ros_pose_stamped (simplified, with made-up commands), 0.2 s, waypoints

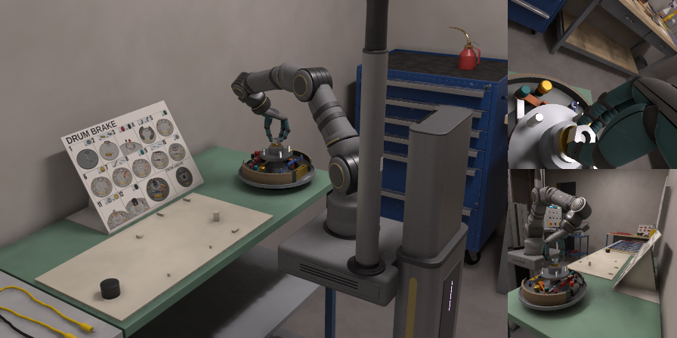R 463 -252 1008, 1 1 -100, -65 -76 -1, 17, tips 14 22 105, 20 51 106, 5 53 105. Base. Camera -597 1320 1689, 55 -74 -38, -81 -58 -3
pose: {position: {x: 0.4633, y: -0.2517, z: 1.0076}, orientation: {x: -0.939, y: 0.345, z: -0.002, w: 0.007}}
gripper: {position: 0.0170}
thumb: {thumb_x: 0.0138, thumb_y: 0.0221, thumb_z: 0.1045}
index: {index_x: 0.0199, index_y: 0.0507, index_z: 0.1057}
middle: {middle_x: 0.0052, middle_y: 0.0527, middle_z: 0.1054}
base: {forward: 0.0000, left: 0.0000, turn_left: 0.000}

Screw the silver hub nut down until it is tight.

pose: {position: {x: 0.4625, y: -0.2470, z: 1.0080}, orientation: {x: -0.797, y: 0.604, z: 0.004, w: 0.004}}
gripper: {position: 0.0019}
thumb: {thumb_x: 0.0137, thumb_y: 0.0353, thumb_z: 0.1011}
index: {index_x: 0.0175, index_y: 0.0386, index_z: 0.1011}
middle: {middle_x: 0.0046, middle_y: 0.0429, middle_z: 0.1014}
base: {forward: 0.0001, left: 0.0000, turn_left: 0.000}
